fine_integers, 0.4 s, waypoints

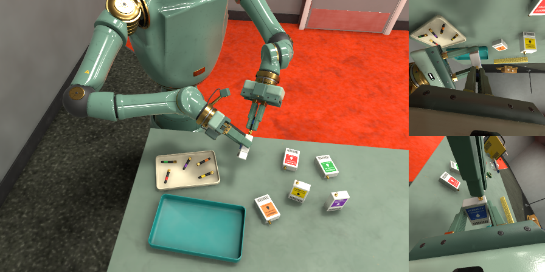R 585 -171 118, 86 35 -37, 50 -37 78, 44. L 572 -137 160, 38 -71 -59, 92 37 15, 7. Camera 942 -617 791, -51 42 -75, 63 78 1
58502,-17051,11751,18020,15153,15169,4425,57156,-13722,15951,13219,18206,-4896,669

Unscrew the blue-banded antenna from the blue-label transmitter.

58475,-17235,11762,17967,15142,15164,3433,57188,-13455,16193,11403,19664,-5880,0
